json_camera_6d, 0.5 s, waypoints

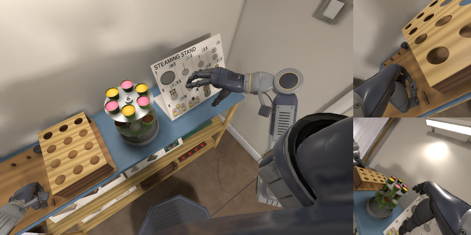R 86 -78 551, -55 30 78, -78 -52 -35, 96, tips 15 -12 123, 21 106 124, 4 106 125, -13 107 122, -28 104 102. L -521 314 644, 0 54 84, 59 68 -44, 10, tips 18 -29 107, 18 -63 108, 7 -44 65, -10 -40 58, -21 -40 52. Base. Camera 734, 0 -54 -84
{"right": {"position": [0.086, -0.078, 0.551], "rotation": [-0.303, 0.801, -0.517, -0.781, -0.520, -0.347], "gripper": 0.096, "thumb": [0.015, -0.012, 0.123], "index": [0.021, 0.106, 0.124], "middle": [0.004, 0.106, 0.125], "ring": [-0.013, 0.107, 0.122], "little": [-0.028, 0.104, 0.102]}, "left": {"position": [-0.521, 0.314, 0.644], "rotation": [0.806, -0.497, 0.322, 0.592, 0.677, -0.437], "gripper": 0.010, "thumb": [0.018, -0.029, 0.107], "index": [0.018, -0.063, 0.108], "middle": [0.007, -0.044, 0.065], "ring": [-0.010, -0.040, 0.058], "little": [-0.021, -0.040, 0.052]}, "base": [0.000, 0.000, 0.000]}

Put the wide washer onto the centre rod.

{"right": {"position": [0.086, -0.078, 0.551], "rotation": [-0.303, 0.800, -0.517, -0.780, -0.520, -0.348], "gripper": 0.096, "thumb": [0.015, -0.012, 0.123], "index": [0.021, 0.106, 0.124], "middle": [0.004, 0.106, 0.125], "ring": [-0.013, 0.107, 0.122], "little": [-0.028, 0.104, 0.102]}, "left": {"position": [-0.522, 0.313, 0.642], "rotation": [0.805, -0.498, 0.322, 0.593, 0.676, -0.437], "gripper": 0.000, "thumb": [0.018, -0.032, 0.105], "index": [0.019, -0.058, 0.106], "middle": [0.007, -0.045, 0.062], "ring": [-0.011, -0.042, 0.056], "little": [-0.021, -0.041, 0.051]}, "base": [0.000, 0.000, 0.000]}
